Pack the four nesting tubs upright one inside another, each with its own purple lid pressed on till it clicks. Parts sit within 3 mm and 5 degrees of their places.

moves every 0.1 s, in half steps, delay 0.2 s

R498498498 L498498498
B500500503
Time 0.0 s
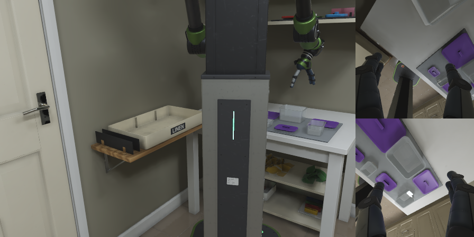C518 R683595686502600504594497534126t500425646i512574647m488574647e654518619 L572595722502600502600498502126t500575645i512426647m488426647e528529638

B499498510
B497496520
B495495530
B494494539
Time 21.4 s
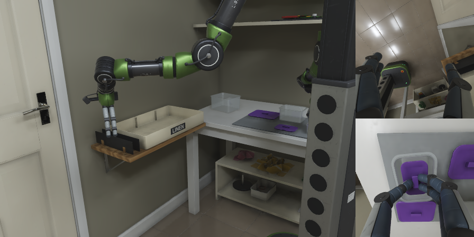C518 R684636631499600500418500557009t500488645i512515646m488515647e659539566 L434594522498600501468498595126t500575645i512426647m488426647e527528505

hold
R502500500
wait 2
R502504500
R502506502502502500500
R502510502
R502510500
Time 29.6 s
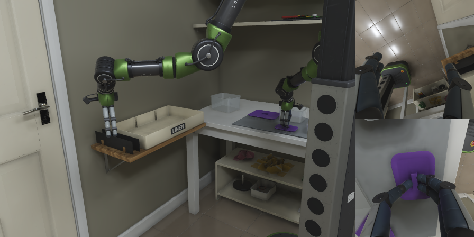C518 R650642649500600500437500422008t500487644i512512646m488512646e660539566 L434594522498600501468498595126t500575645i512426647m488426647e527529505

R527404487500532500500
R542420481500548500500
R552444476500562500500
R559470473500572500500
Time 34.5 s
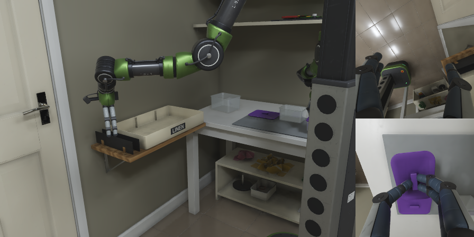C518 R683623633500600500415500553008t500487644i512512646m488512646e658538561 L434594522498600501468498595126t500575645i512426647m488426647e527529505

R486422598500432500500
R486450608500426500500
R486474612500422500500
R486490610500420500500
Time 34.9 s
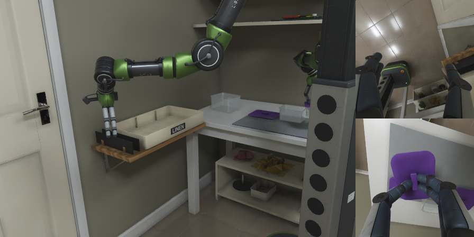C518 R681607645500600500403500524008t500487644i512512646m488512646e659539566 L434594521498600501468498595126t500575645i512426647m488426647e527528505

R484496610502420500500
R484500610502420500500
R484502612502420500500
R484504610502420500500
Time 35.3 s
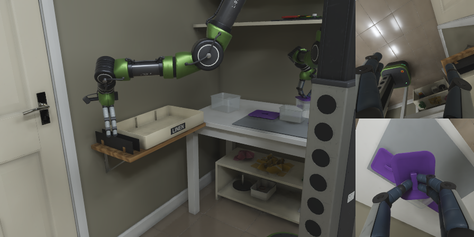C518 R678606664500600499402500479008t500487644i512512646m488512646e659539577 L434594522498600501468498595126t500575645i512426647m488426647e527529505

R485508606502424502500
R488512596502430502500
R492514575502446502500
R496514553502462500500
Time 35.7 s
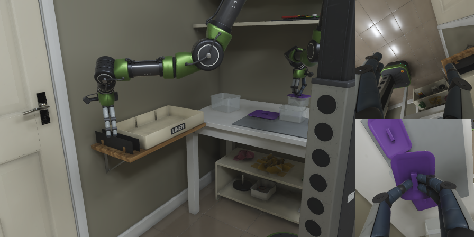C518 R675607684500600499424499435008t500487644i512512646m488512646e660537588 L434594522498600501468498595126t500575645i512426647m488426647e527529505

R497512528
R499512512502490502500
hold
hold
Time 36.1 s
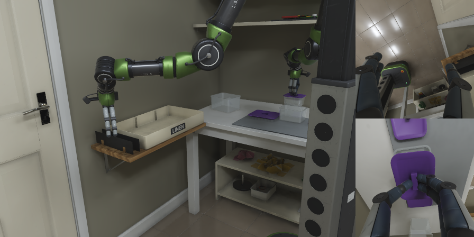C518 R674609691501600499436500423008t500487644i512512646m488512646e660536594 L434594522498600501468498595126t500575645i512426647m488426647e527529505

R502502498
hold
hold
hold
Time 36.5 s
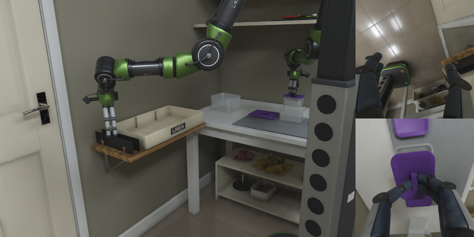C518 R674610691500600500437500422008t500487644i512512646m488512646e660536593 L434594522498600501468498595126t500575645i512426647m488426647e527529505

hold
hold
hold
R500498498
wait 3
R502506498
R504520498t500509497i500493498m500493498
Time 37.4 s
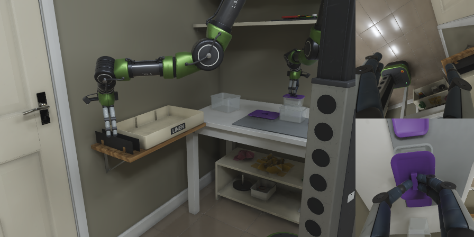C518 R674610691500600500437500422008t500487644i512512646m488512646e660536593 L434594522498600501468498595126t500575645i512426647m488426647e527529505

R504544496t500508497
R504568496m500494498
R504586498t500507498i500493498
R502588498
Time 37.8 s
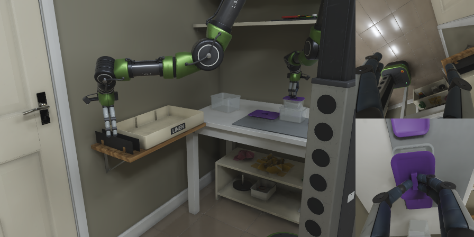C518 R674616691500600500437499422008t500487644i512513646m488513646e660535595 L434594522498600501468498595126t500575645i512426647m488426647e527529505

R502570498
R500548498t500507497i500494498m500494498
R500524498
R502510498
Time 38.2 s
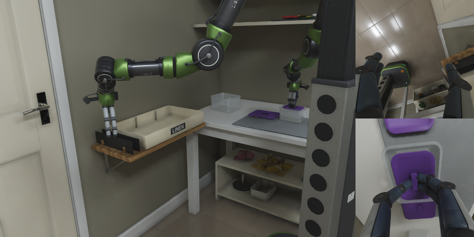C518 R674629691500600500437499423009t500487645i512512646m488513646e661534600 L434594522498600501468498595126t500575645i512426647m488426647e527529505

hold
hold
hold
R502502500500500498500
R502504502
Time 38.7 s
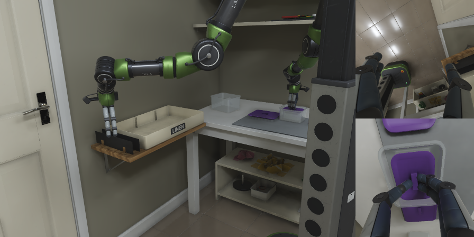C518 R674630691500600500437500422009t500487645i512512646m488513646e661533601 L434594522498600501468498595126t500575645i512426647m488426647e527529505

R502508502
R502508500
hold
Rt500506498
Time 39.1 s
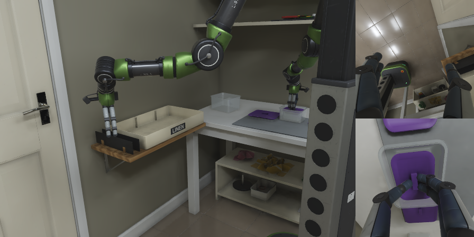C518 R674632691501600500437500422009t500487645i512512646m488513646e661533603 L434594522498600501468498595126t500575645i512426647m488426647e527529505

R502504498
hold
Rm500495499
hold
Rt500503499i500497499m500497499
R502502498t500501500i500499500m500500499
R502500498t500498500i500502500m500502500
Rt500497500i500503500m500503500
R502498498t500496500i500504500m500504500
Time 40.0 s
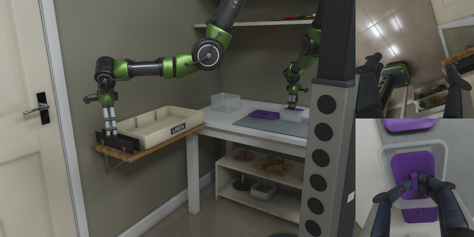C518 R674632691501600500437500422010t500486645i512513646m488514646e661533603 L434595522498600501468498595126t500575645i512426647m488426647e527529505

R502496498t500496500i500504500m500504500
R502494498t500496500
Rt500498500i500503500m500502500
hold
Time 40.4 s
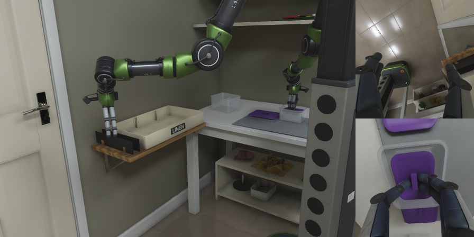C518 R674631691501600500437500422019t500481645i512517646m488517646e661533602 L434594522498600501468498595126t500575645i512426647m488426647e527529505

hold
Rm500501500
hold
Rt500499500
R502496498
R502492498
R502480498
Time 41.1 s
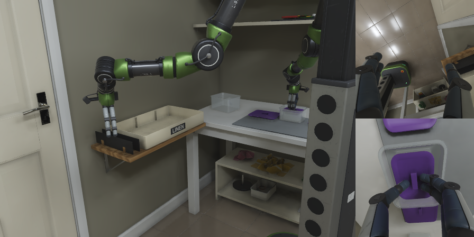C518 R674631691501600500437500422022t500480645i512519646m488519646e661533602 L434594522498600501468498595126t500575645i512426647m488426647e527529505

R502470498
R507460493508500499500
R517458486516500498500
R537466466528500495500
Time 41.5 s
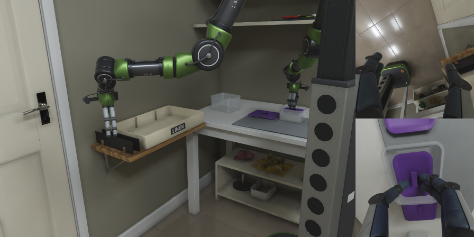C518 R675627691501600501437501422022t500480645i512519646m488519646e660534599 L434594522498600501468498595126t500575645i512426647m488426647e527529505

R555474452536500494500
R574486436533500492500
R585494426525500491500
R590506424513500491500
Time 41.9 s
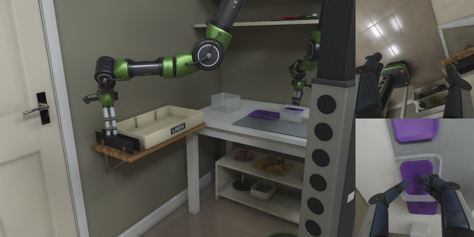C518 R684622683504598519437517424022t500480645i512519646m488519646e661538582 L434594522498600501468498595126t500575645i512426647m488426647e527529505

R592516424501500492500
R593528428488500497500
R589536432476500503500
R578542443469500509500
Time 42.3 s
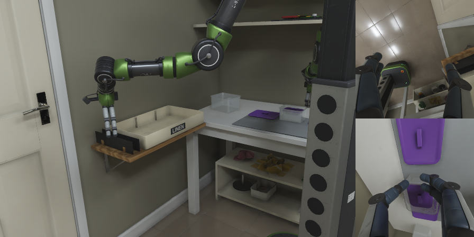C518 R697624672507598520438520424022t500480645i512519646m488519646e660539572 L434594522498600501468498595126t500575645i512426647m488426647e527528505

R562546457465500514500
R539546472473500511500
R523544485483500508500
R509540493
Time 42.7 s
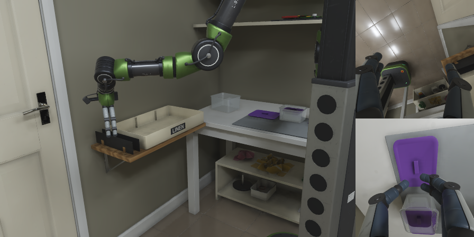C518 R708631664501600503437503422022t500480645i512519646m488519646e663538578 L434594522498600501468498595126t500575645i512426647m488426647e527528505

R504532498
R502522498
R502512498
R502506500
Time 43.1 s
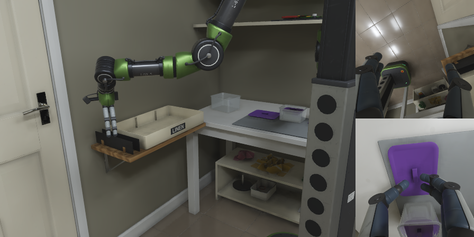C518 R709637663500600500437499422022t500480645i512519646m488519646e666538583 L434594522498600501468498595126t500575645i512426647m488426647e527529505

hold
hold
hold
R500500498
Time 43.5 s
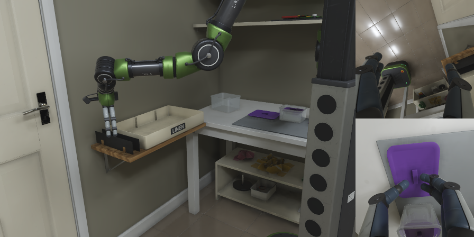C518 R709638663500600500437500422022t500480645i512519646m488519646e666538583 L434594522498600501468498595126t500575645i512426647m488426647e527529505

R502502498
R502510496
R502520496
R502530496
R502534498
R502528500
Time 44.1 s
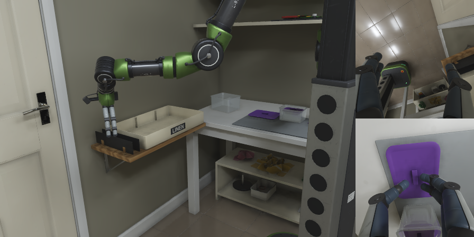C518 R709640663500600500437500422022t500480645i512519646m488519646e667537585 L434594522498600501468498595126t500575645i512426647m488426647e527529505

R502518500
R500510498
hold
hold
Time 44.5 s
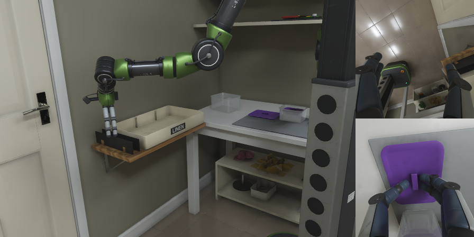C518 R709645663500600500437500422022t500480645i512519646m488519646e668537587 L434594522498600501468498595126t500575645i512426647m488426647e527528505

Rt500503500i500498500m500498500
Rt500506498i500495499m500495499
Rt500507498
Rt500509497i500492498m500493498
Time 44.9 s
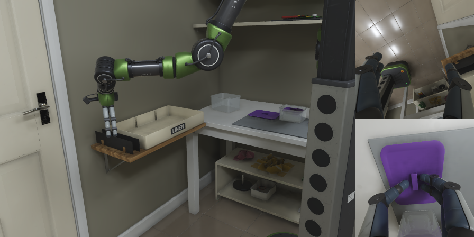C518 R709645663500600500437500422021t500480645i512519646m488518646e668537588 L434595522498600501468498595126t500575645i512426647m488426647e527528505

Rt500510496i500490497m500491497
R502498500
R502490500t500509497i500492498m500492498
R502470500
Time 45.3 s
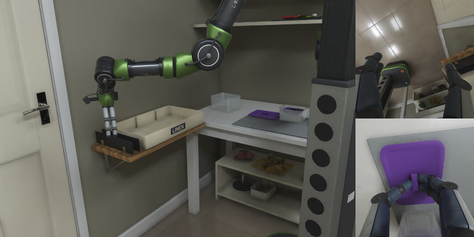C518 R709645663500600500437500422009t500487643i512513645m488513645e668537588 L434594522498600501468498595126t500575645i512426647m488426647e527529505

R502444498
R498420500t500510496i500492497m500492497
R491404507i500491497m500491497
R472400521
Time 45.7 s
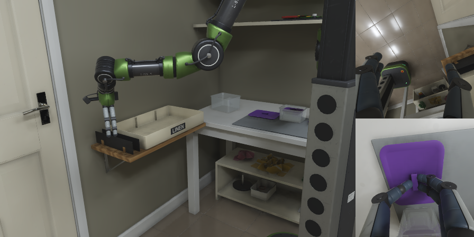C518 R709639663500600500437500422008t500487643i512513645m488513645e665538582 L434594522498600501468498595126t500575645i512426647m488426647e527529505

R450404542500500500500
R428422560
R411448574
R402472583
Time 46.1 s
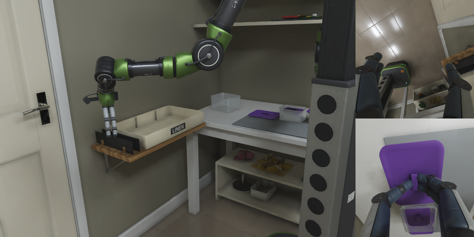C518 R703623667500600500437500422008t500487643i512512646m488512646e662538578 L434594522498600501468498595126t500575645i512426647m488426647e527528505

R397488586
R399496585
R404500579
R419504567
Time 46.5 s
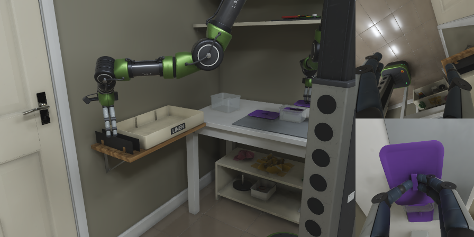C518 R687619681500600500437500422008t500487643i512512646m488512646e662537587 L434594522498600501468498595126t500575645i512426647m488426647e527529505

R439508549
R463514530
R481520514
R494520505
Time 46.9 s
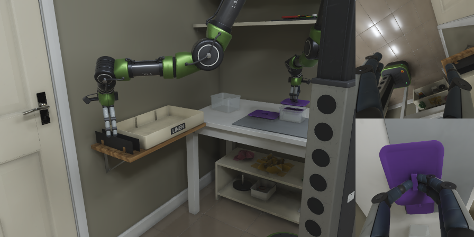C518 R674620692500600500437500422008t500487643i512512646m488512646e660535597 L434594522498600501468498595126t500575645i512426647m488426647e527529505

R500514500
R502508500
hold
hold
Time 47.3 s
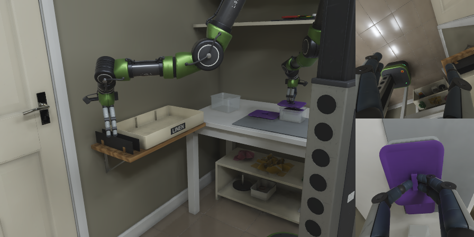C518 R672623693500600500437500422008t500487643i512512646m488512646e660534599 L434594522498600501468498595126t500575645i512426647m488426647e527529505

hold
R506500495
R509500491
R513506487
R513512487
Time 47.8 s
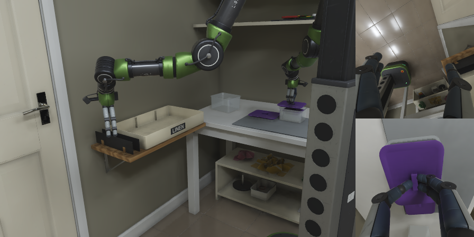C518 R673623693500600500437500422008t500487643i512512646m488512646e660534599 L434594522498600501468498595126t500575645i512426647m488426647e527529505

R509518491
R506520495
R502516498
R502512498
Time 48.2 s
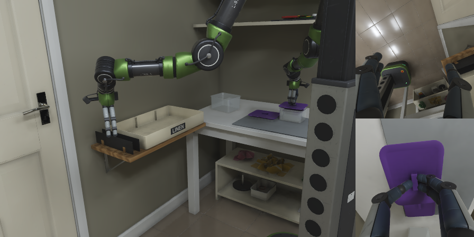C518 R674625691500600500437500422008t500487643i512512646m488512646e660534599 L434594522498600501468498595126t500575645i512426647m488426647e527529505

hold
hold
hold
hold
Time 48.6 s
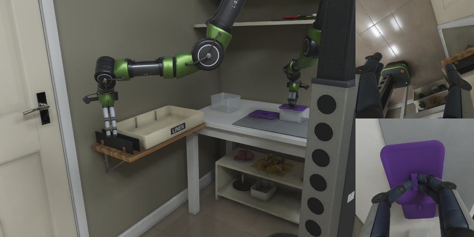C518 R674627691500600500437500422008t500487643i512512646m488512646e661534599 L434594522498600501468498595126t500575645i512426647m488426647e527529505

R502508500
R502512498
R502518498
R502524498
R502526500
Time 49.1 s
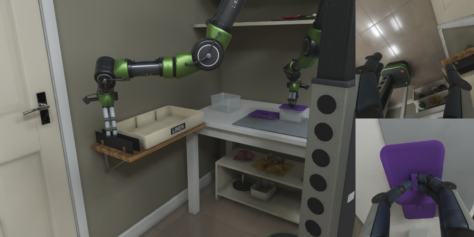C518 R674627691500600500437500422008t500487643i512512645m488512645e661534600 L434595521498600501468498595126t500575645i512426647m488426647e527528505

R502526500
hold
hold
hold
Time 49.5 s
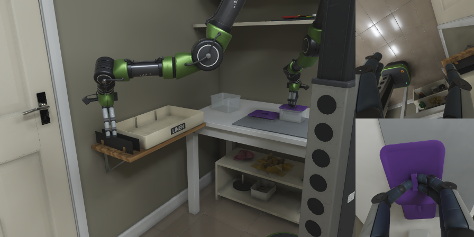C518 R674628691500600500437500422008t500487643i512512645m488512645e661533601 L434595521498600501468498595126t500575645i512426647m488426647e527528505

R502516498
R502504498
R502472498
R502438498
R502402498
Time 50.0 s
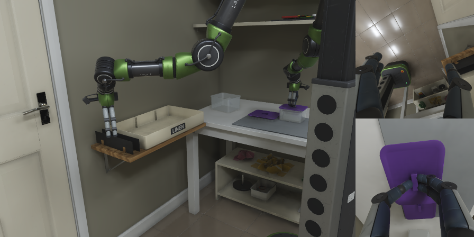C518 R674626691500600499437499422008t500487643i512512646m488512646e661534600 L434595522498600501468498595126t500575645i512426647m488426647e527529505

R502384496
R501380494
R500388496
R500414500
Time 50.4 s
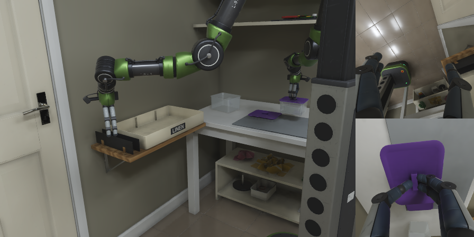C518 R675610691500600500437500422008t500487643i512512646m488512646e660536593 L434594522498600501468498595126t500575645i512426647m488426647e527529505

R502444502
R502472502
R502486500
hold
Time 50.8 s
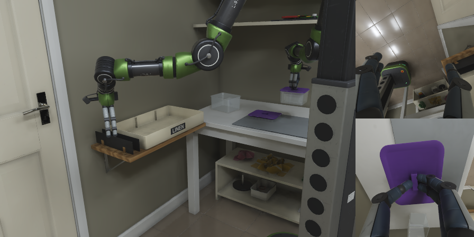C518 R674599691500600500437500422008t500487643i512512646m488512646e660536591 L434594522498600501468498595126t500575645i512426647m488426647e527529505

hold
hold
hold
hold
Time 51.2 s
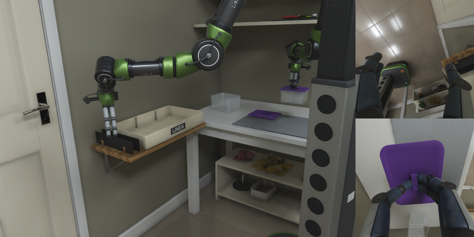C518 R674598691500600500437500422008t500487643i512512646m488512646e660536591 L434594522498600501468498595126t500575645i512426647m488426647e527529505

B502500501
B507499502
B515498504
R500500502 B524497507
B531497509
